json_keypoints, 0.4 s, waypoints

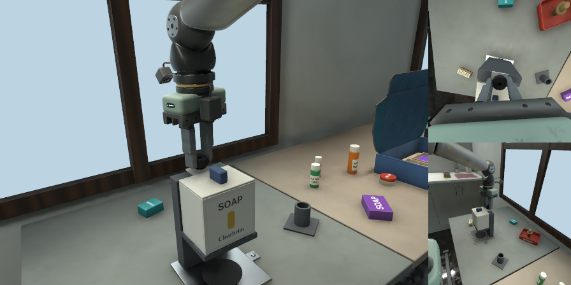R 474 112 222, 1 0 -100, 29 -96 0, 31. Camera 38 348 413, 81 -50 -31, -54 -84 -4
{"arm": {"points": [473.7, 112.0, 341.6, 467.1, 136.1, 221.6, 481.9, 87.7, 221.7]}}

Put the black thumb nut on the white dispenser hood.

{"arm": {"points": [473.9, 112.0, 341.6, 464.9, 143.3, 221.6, 484.0, 80.5, 221.7]}}
